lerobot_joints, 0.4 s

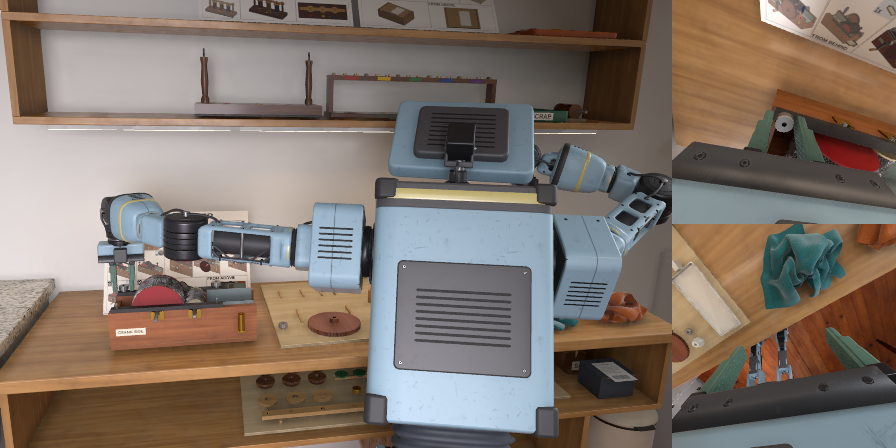R joints 138 49 -85 120 -64 102 -106, 381 -204 280, 0 0 -100, 0 -100 0, 110. L joints 89 96 -65 49 91 -92 155, 238 831 126, -1 0 -100, 38 -93 -1, 30. Torso joints 434. Base. Camera -1116 146 654, 97 9 -24, 10 -99 2
{"right_j1.pos": 138.0, "right_j2.pos": 49.0, "right_j3.pos": -84.7, "right_j4.pos": 119.5, "right_j5.pos": -63.8, "right_j6.pos": 102.1, "right_j7.pos": -105.9, "right_grip.pos": 100, "left_j1.pos": 88.6, "left_j2.pos": 96.2, "left_j3.pos": -65.3, "left_j4.pos": 48.8, "left_j5.pos": 91.4, "left_j6.pos": -91.9, "left_j7.pos": 155.2, "left_grip.pos": 28, "t1.pos": 434.2, "forward.pos": 0.0, "left.pos": 0.0, "turn_left.pos": 0.0}

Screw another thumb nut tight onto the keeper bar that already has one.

{"right_j1.pos": 138.0, "right_j2.pos": 49.0, "right_j3.pos": -84.7, "right_j4.pos": 119.5, "right_j5.pos": -63.8, "right_j6.pos": 102.1, "right_j7.pos": -105.9, "right_grip.pos": 100, "left_j1.pos": 88.6, "left_j2.pos": 96.1, "left_j3.pos": -65.1, "left_j4.pos": 48.6, "left_j5.pos": 91.2, "left_j6.pos": -92.0, "left_j7.pos": 155.2, "left_grip.pos": 18, "t1.pos": 434.2, "forward.pos": 0.0, "left.pos": -0.1, "turn_left.pos": 0.0}
